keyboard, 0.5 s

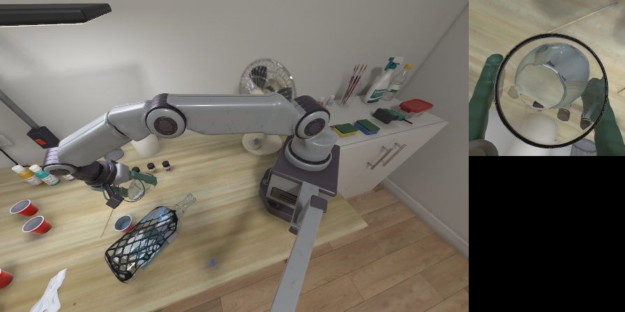R -315 438 288, 18 93 33, -92 28 -28, 87. Camera 548, 0 71 70, 100 0 0

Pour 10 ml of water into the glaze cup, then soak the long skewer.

> a20 f2 s18 k2 e16 j15 x32
